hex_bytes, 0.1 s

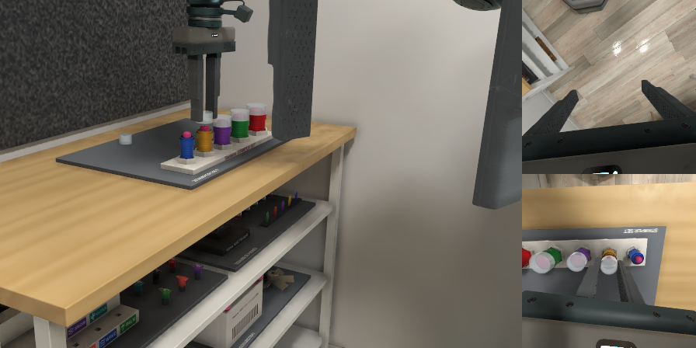R -103 236 1131, 0 100 0, -60 0 -80, 31. L 64 75 298, 0 100 0, 62 0 -79, 128. Base. Camera 341, 1 30 95, 100 -3 0

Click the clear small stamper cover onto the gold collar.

800800800800800800FF1800800800800800800000800800800
